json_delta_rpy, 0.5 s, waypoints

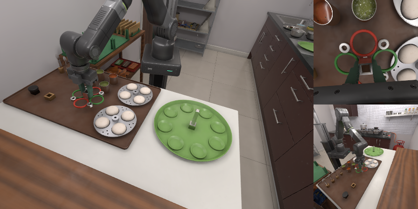R 536 -332 72, 1 0 -100, 31 95 0, 26. Base. Camera 1092 -43 552, -74 4 -67, -4 99 10

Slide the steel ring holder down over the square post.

{"arm": {"position": {"x": 40.6, "y": 182.7, "z": 52.5}, "rotation": {"roll": 0.0, "pitch": 0.1, "yaw": 0.1}, "grip": 0.17}}
